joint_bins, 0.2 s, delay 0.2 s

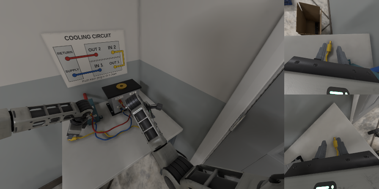R joints 27 -11 -16 86 143 114 103, 479 -185 82, 11 -52 -85, -97 11 -20, 34. L joints 82 24 -112 74 -116 88 150, 525 254 63, 11 56 -82, 99 0 13, 34. Torso joints 473. Base. Head -15 36. Camera 124 -23 542, 78 -21 -59, -26 -97 0

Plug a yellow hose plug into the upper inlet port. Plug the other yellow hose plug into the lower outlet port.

128 126 132 112 128 116 136 80 122 124 127 119 125 122 130 79 128 128 128 128 128 128
